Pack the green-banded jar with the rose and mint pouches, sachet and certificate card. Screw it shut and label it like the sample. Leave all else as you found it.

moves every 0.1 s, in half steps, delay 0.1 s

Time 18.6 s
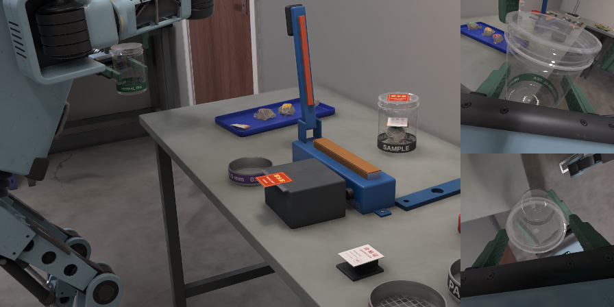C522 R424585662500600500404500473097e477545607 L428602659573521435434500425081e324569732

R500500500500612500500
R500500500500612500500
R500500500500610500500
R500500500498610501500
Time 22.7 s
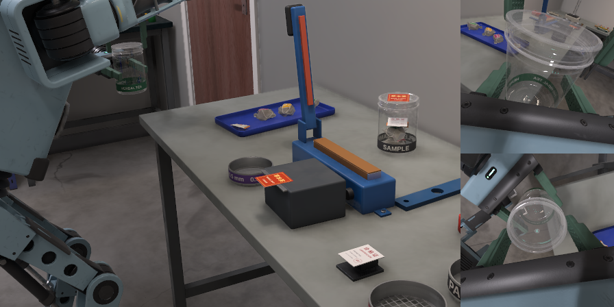C522 R425585662501600500589499545086e476534605 L428602660573521435434500425081e324570732

R496500502501388502500e501512502
R496500502501388502500
R496500502499388503500
R496500502499388503500
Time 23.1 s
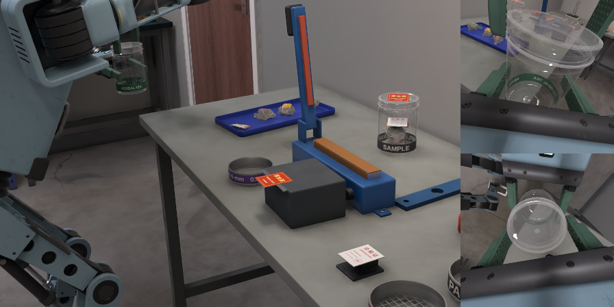C522 R425585662501600500528499596086e477537605 L428601659573520435434500425081e323570732

R496500500501388502500
R496500500501390502500
R497500499499388503500
R498500501499388503500
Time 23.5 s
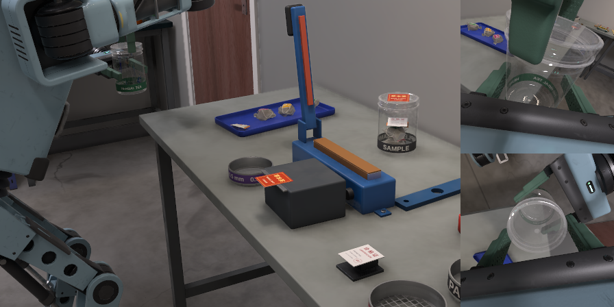C522 R425585662501600501449500586086e477541606 L428601659573520435434500425081e323570732

R498500501501388502500
R497500499500388500500
R497498499500388500500
R497500499500388500500
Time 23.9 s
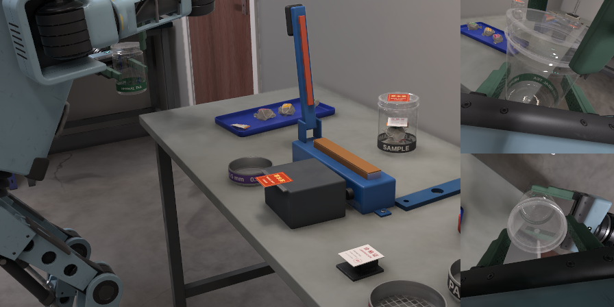C522 R425585662500600501402500521086e477543606 L428602659573521435434500425081e324569732

R498500501500396500500
R498498501498434501500
R500496500
R500496500500496500500
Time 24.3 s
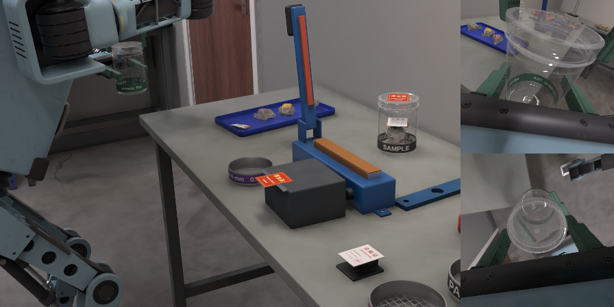C522 R424584662500600500411500454086e476545607 L428601659573521435434500425081e324569732

R500496500
hold
hold
hold
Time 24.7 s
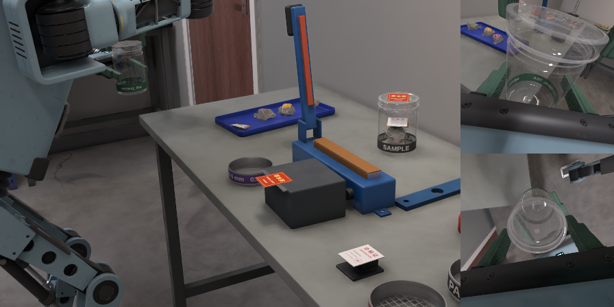C522 R424584662500600500412500452086e476545607 L428602659573521435434500425081e324569732

R500492500e501484497
R502484499500502500500e502472495
R514472497500512500500e508458485
R530464493500524500500e515462476
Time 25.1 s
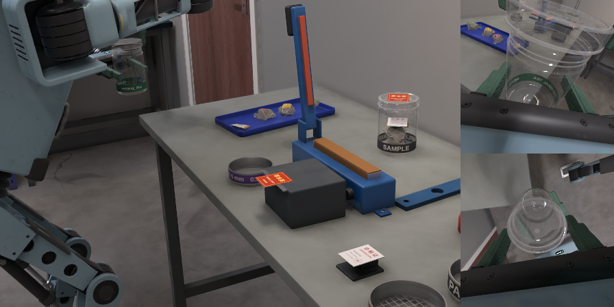C522 R424581662500600500412500453086e476542606 L428602659573521435434500425081e324569732

R552468486500542500500e526474464
R572482482500560500500
R581500482500572500500
R582516484500578500500
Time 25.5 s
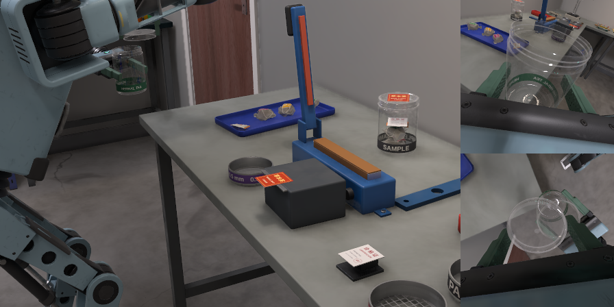C522 R437576659500600500401500487086e481536599 L428602659573521435434500425081e324569732

R578536489499578498500
R571552492497578499500
R564566498500580500500
R561576500500580500500
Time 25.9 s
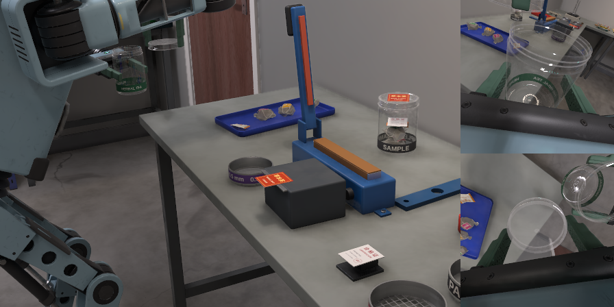C522 R453584657500600500410500545086e488539590 L428602659573521435434500425081e324569732

R559584501499578498500e517538476
R559586501499578498500e511536483
R560586502501578497500
R557584502502578499500e508554485
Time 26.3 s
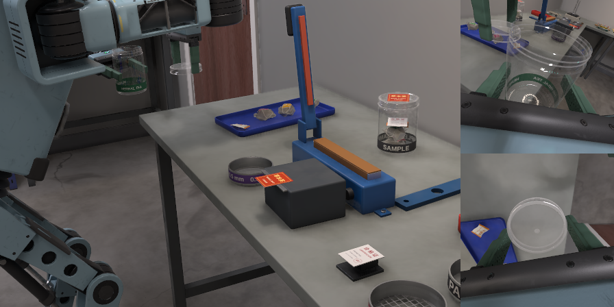C522 R466602657500600499450501587086e492547585 L428602659573521435434500425081e324569732

R556586500500576500500
R553582502500570500500
R541576501499556498500
R528570501501538497500
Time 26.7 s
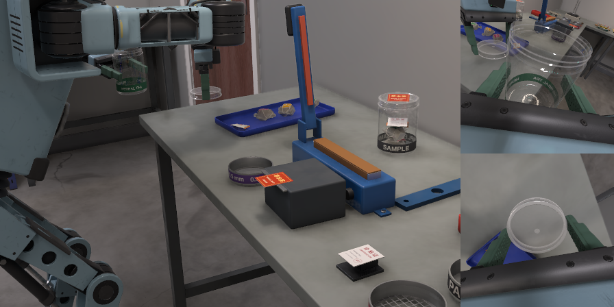C522 R478620658500600499502501600086e493558582 L428602659573521435434500425081e324569732

R514556502502520499500
R506542499500508500500
R500524500
R500512500
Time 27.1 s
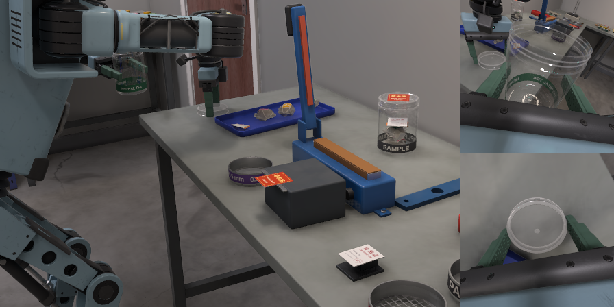C522 R481631658500600500516500599086e492565582 L428602659573521435434500425081e324569732

hold
R500502500500500500517
hold
hold
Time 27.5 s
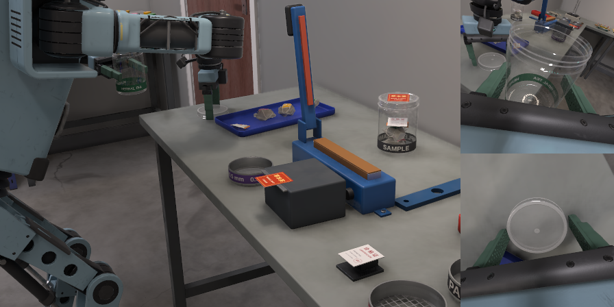C522 R481632658500600500516500599102e492566582 L428602659573521435434500425081e324569732

hold
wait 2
R500490500 L509502491500498500500
R502480499 L519504476
R507466496 L538508455500494500500
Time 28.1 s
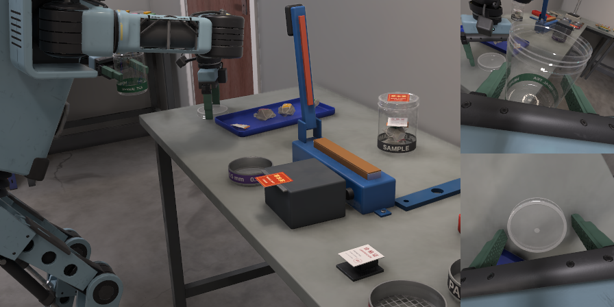C522 R481631658500600500516500599103e492565582 L430602658574521436434500425081e325570732

R514458493500502500460 L553512438500492500500
R528456485500504500460 L563514426501490502500
R545460474500506500460 L567514424501490502500
R564468462500508500468 L567514422503490501500
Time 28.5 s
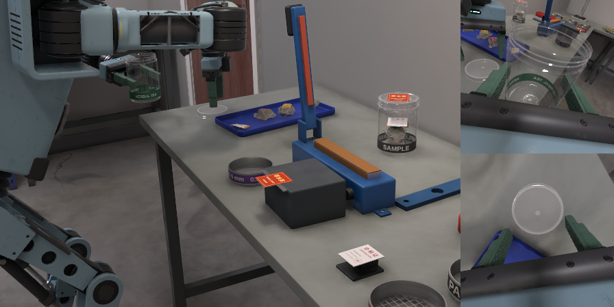C522 R485622656500600500518500598078e494561580 L441604644577521440439500421081e346575734

R578476455500508500500 L567514422500488500500
R585480451500510500500 L567514422500488500500
R587482450500510500500 L567514422500488500500
R583482452500510500500 L567514422500490500500
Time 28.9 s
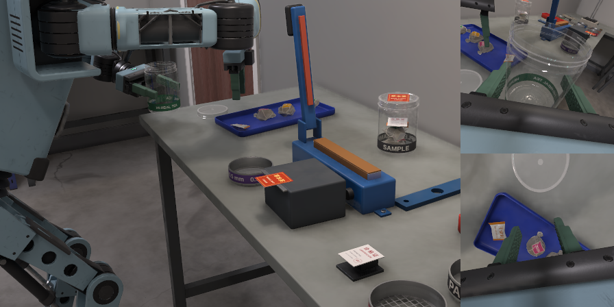C522 R502617646500600500525500597053e497558570 L456607627582521446445500416081e374583726

R574484457500508500500 L567514422500490500500
R554488469500506500500 L566512423500488500500
R533492481 L566514423500488500500
R515496490 L567514422500490500500
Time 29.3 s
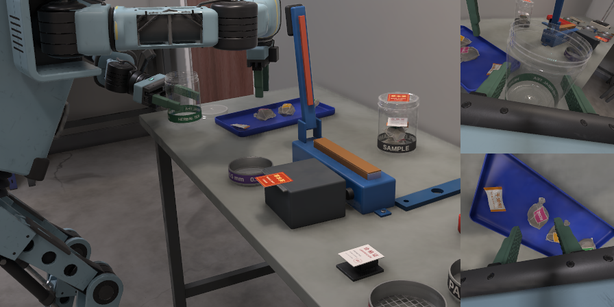C522 R516614638500600500530500596053e499556563 L471610611586521453452500412081e394591710

L567514424500490500500
R500502500 L558516434500490500500
R500502500500502500500 L547520444499492498500
L532524463
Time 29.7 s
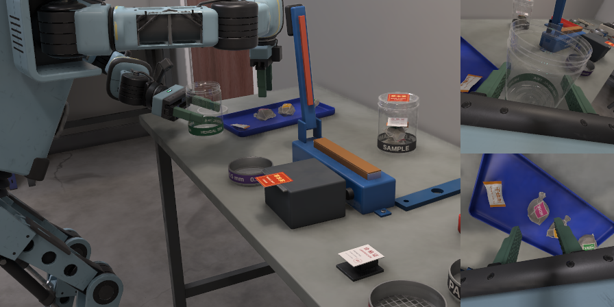C522 R517614637500600500530500596053e499556562 L484614595589521460459500409081e407597691

L520528478500498500500
L509526491
R498500501 L502522499
L498514501
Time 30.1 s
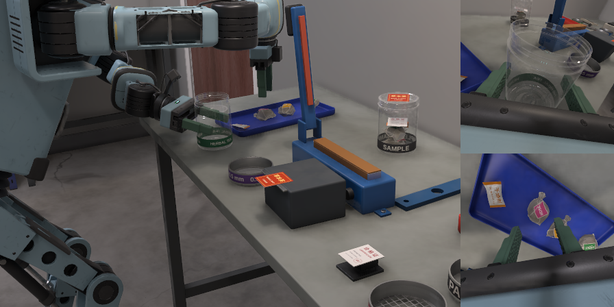C522 R517614637500600500530500595053e499556562 L488619591590521461460500408081e409600682

hold
L501502502
hold
hold
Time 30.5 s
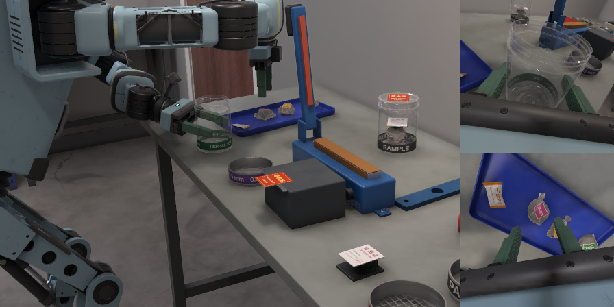C522 R517614637500600500530500595053e499556562 L488621591590521461460500408081e408601682

L500500500
hold
R500508500500502500500
R498518501500504500500 L500502500
R497534499500508500500
R496544500500512500500 L500504500
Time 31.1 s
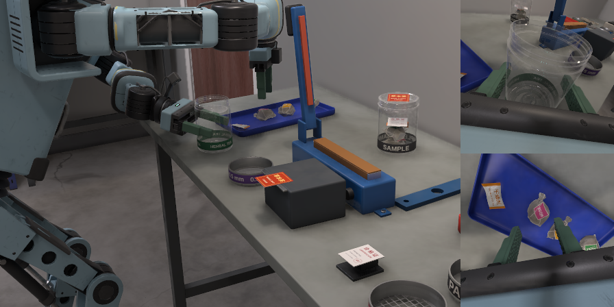C522 R517616637500600500532500595053e499557562 L488621591590521461460500408081e408601682

R496548500500510500500
R498544501500508500500
R500538500
R499532498
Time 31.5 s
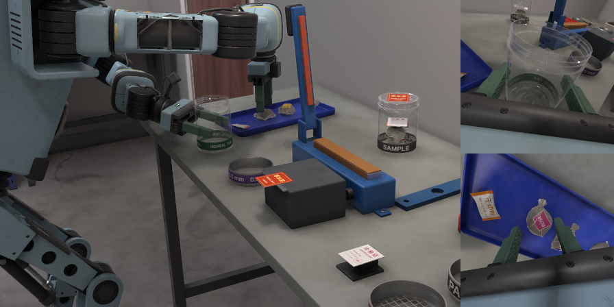C522 R516625637500600500539500592053e498562562 L488621591590521461460500408081e408602682

R500520500
R500512500500500500471
R500506500
hold
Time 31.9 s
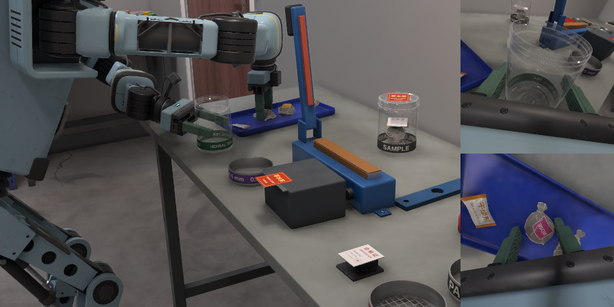C522 R516630637500600500539500592047e498564563 L488621591590521461460500408081e408602682

hold
hold
hold
R500490500
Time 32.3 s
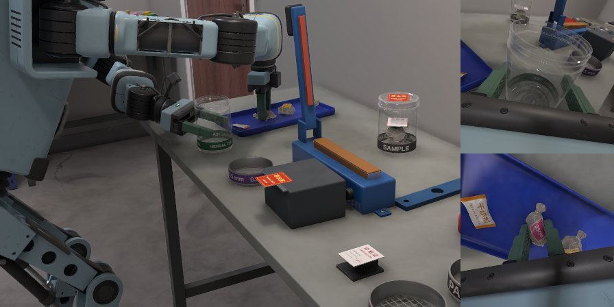C522 R516630637500600500539500592024e498564563 L488621591590521461460500408081e408602682

R500478500
R496460493500504500500e506472490
R492446484500508500500
R481436467500518500500
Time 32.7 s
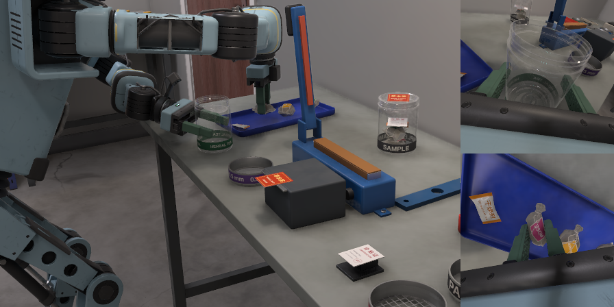C522 R515624636500600500541500591024e499561562 L488621591590521461460500408081e408602682

R470436450500528500500
R458436434500536500500
R451438424498540501500
R448440419498544501500
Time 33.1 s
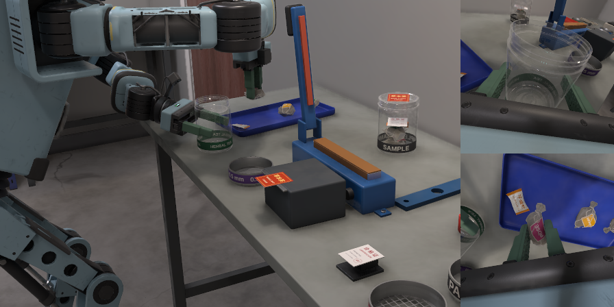C522 R508610625501600500560499580024e500555550 L488621591590521461460500408081e408602682

R447442420498544501500
R444448419500544500500
R439458419498544501500
R438468420499542503500e479480425
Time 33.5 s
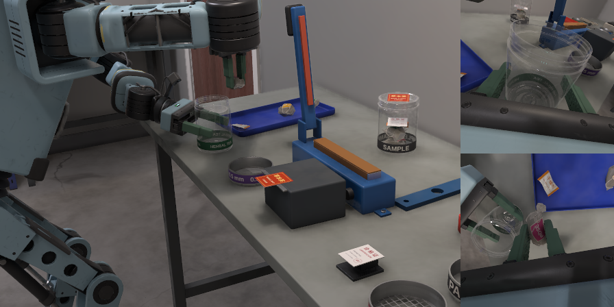C522 R496599607501600500582499557024e499550532 L488621591590521461460500408081e408602682

R439478426499540503500
R450490443498530501500
R467496463498518501500
R484498483500510500500
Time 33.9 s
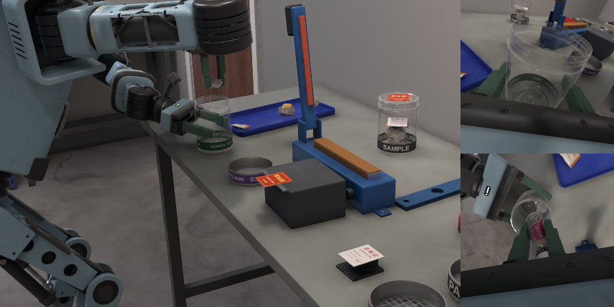C522 R485595593501600500594499535024e494547517 L488621591590521461460500408081e408602682

hold
hold
hold
hold
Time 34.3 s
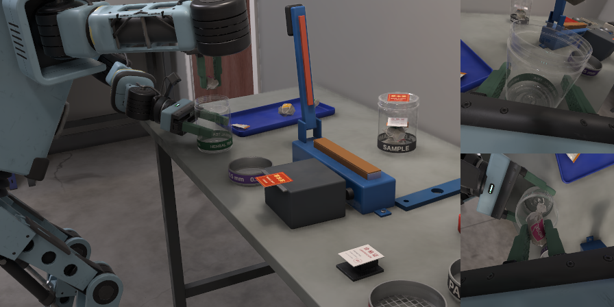C522 R484595592501600500595499532024e493547515 L488621591590521461460500408081e408602682

R500510500
R500522500
R500536500
R500548500
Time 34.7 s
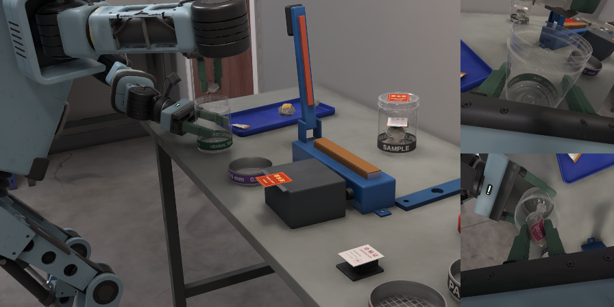C522 R484598592501600500595499532024e493548515 L488621591590521461460500408081e408602682

R500556500
R500558500
R500558500
R501558502
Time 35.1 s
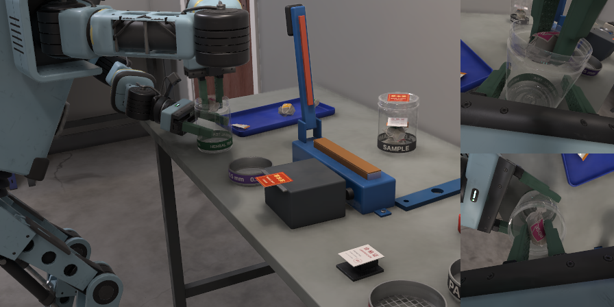C522 R484610592500600500595500532024e493553515 L488621591590521461460500408081e408602682

R499554503e501516506
R499548503e502510508
R498536501e501510502
R498522501
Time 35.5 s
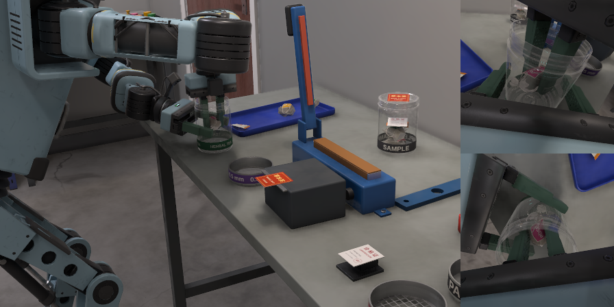C522 R484621593501600500595500532024e494557516 L488621591590521461460500408081e408602682

R500510500
R500504500501500502510
R500500500
hold
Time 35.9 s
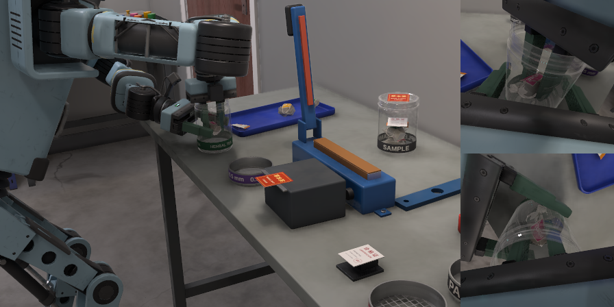C522 R484623593500600500595500532032e494558517 L488621591590521461460500408081e408602682

hold
hold
hold
R500488500
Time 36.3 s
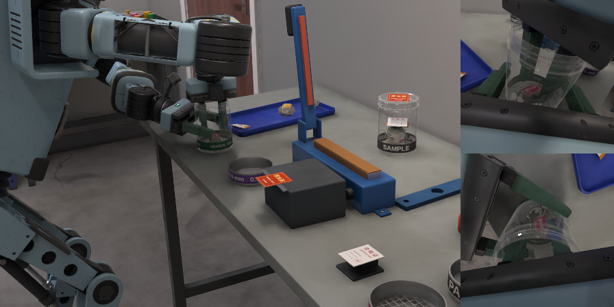C522 R484623593500600500595500532034e494558516 L488621591590521461460500408081e408602682

R500474500
R502452499
R502434499
R501422502
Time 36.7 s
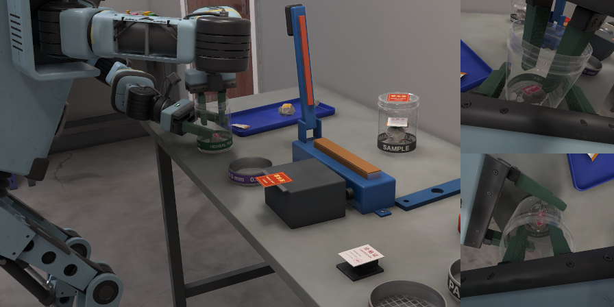C522 R484615593500600500595500532034e494556516 L488621591590521461460500408081e408602682

R502422504
R510434515499504498500
R521450527501512497524
R535476549504520498500e515486542
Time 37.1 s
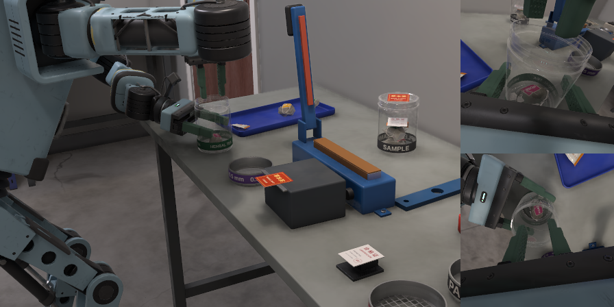C522 R485600595501600500595499530035e494550517 L488621591590521461460500408081e408602682

R549500567505528497500e518492556
R559516582506534495500e520502568
R563524589506538495500e518508574
R564530593509540495500e515512580
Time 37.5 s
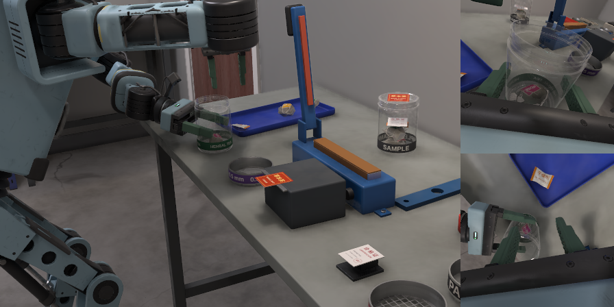C522 R495600610504600504600496509058e498549528 L488621591590521461460500408081e408602682

R566528592509540495500
R569528588509538495500
R573528584511538494500
R579528578512538496500
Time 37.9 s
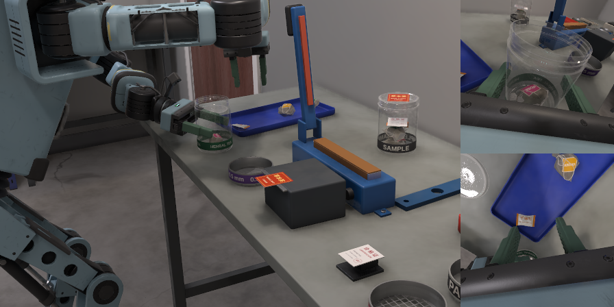C522 R509605629507599508598494480058e500552545 L488621591590521461460500408081e408602682

R585526571512538496500
R591526561512538496500
R596524554512538496500
R597522544512536498500
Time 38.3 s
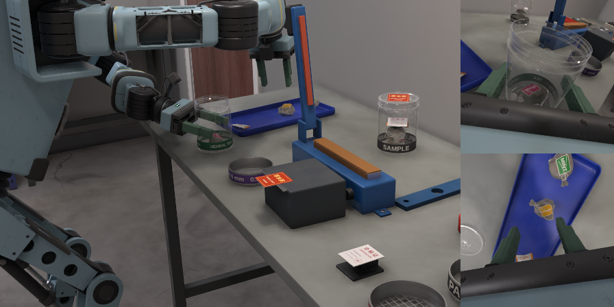C522 R528610644512598513588496453058e499556560 L488621591590521461460500408081e408602682

R594522537512534498500
R574516525510526497500
R550512514505518497500
R528506506
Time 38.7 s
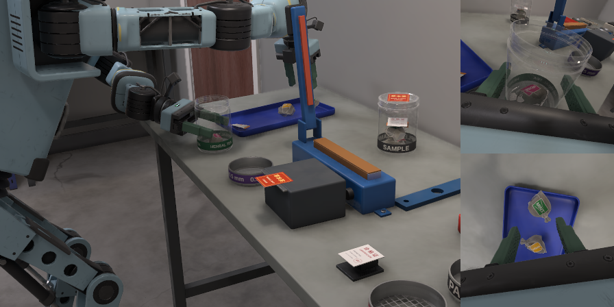C522 R544614651515597517576500434058e496558574 L488621591590521461460500408081e408602682

hold
hold
hold
R501508502505500497500
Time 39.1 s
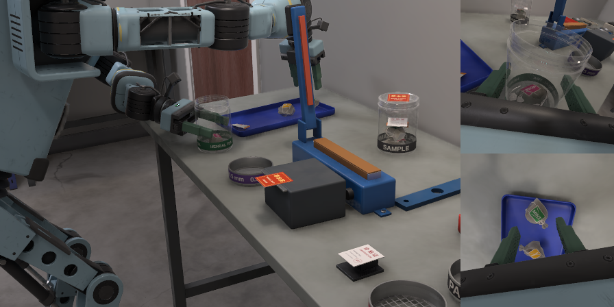C522 R547615651516597517574500433058e495559577 L488621591590521461460500408081e408602682

R502518504510500493500
R504534503515498485500
R503542505518498484500
R504546507518498486500
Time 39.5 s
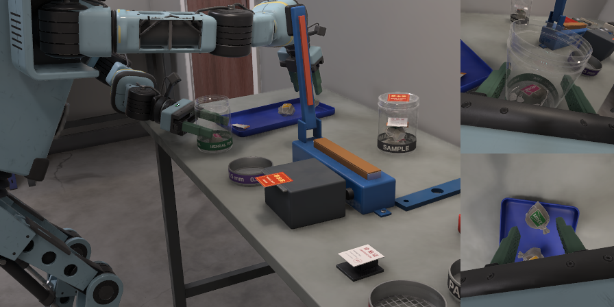C522 R547620652523594525574499433058e496561572 L488621591590521461460500408081e408602682

R506540511512498489500
R509536509506498495500
R509528509
R506518508
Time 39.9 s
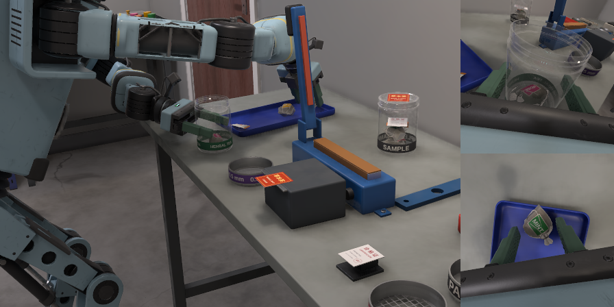C522 R549628654529590533575500434058e496567568 L488621591590521461460500408081e408602682

R503512505500500500466
hold
R503502501
hold
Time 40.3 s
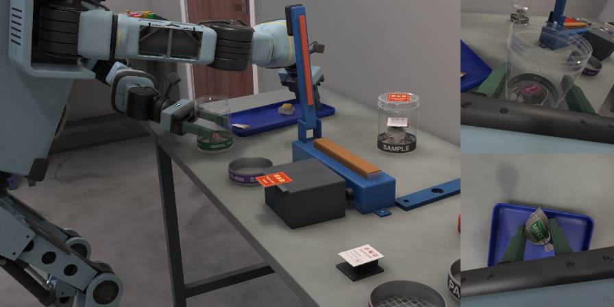C522 R549630655529590533575500434029e496569570 L488621591590521461460500408081e408602682

hold
hold
R499492498
R495482496
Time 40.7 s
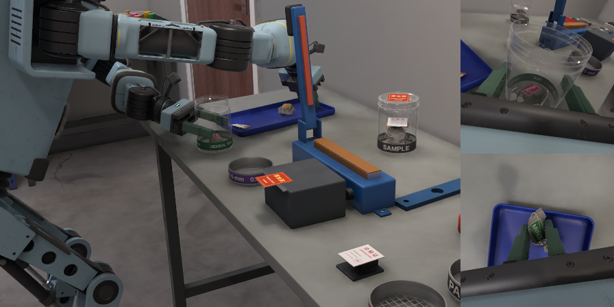C522 R549630655529590533575500434024e495569571 L488621591590521461460500408081e408602682

R488464490499498498500e511474478
R479452486497496499500
R463444481494492501500
R443448473488486502500
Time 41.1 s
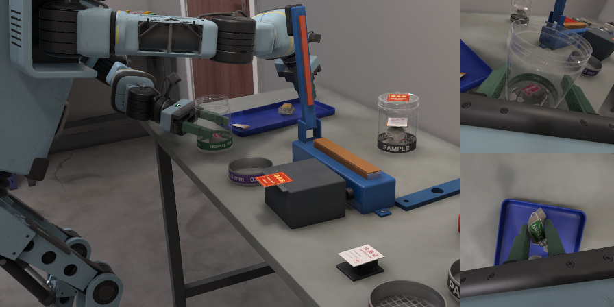C522 R546622653529590532577499436024e497564566 L488621591590521461460500408081e408602682

R429448467486480503500
R417450462484476504500
R411454456482474505500
R413458451482472505500
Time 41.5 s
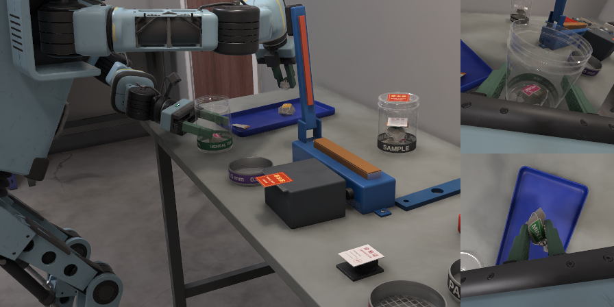C522 R530611645523594526585493448024e500557556 L488621591590521461460500408081e408602682

R418462443482472505500
R422466437482472505500e501470454
R425472431483472507500e499472451
R428476423484472508500
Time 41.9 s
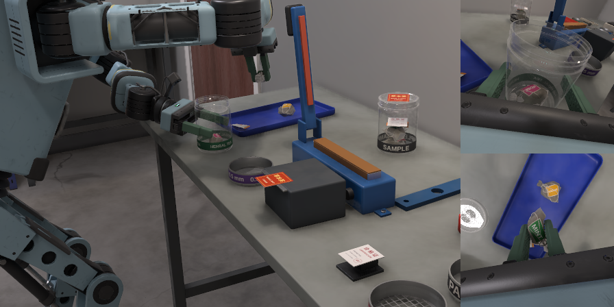C522 R513603633516597518594490468024e500551547 L488621591590521461460500408081e408602682

R431480416484472508500
R433482411484472508500
R435484410484472508500
R435482410485472510500
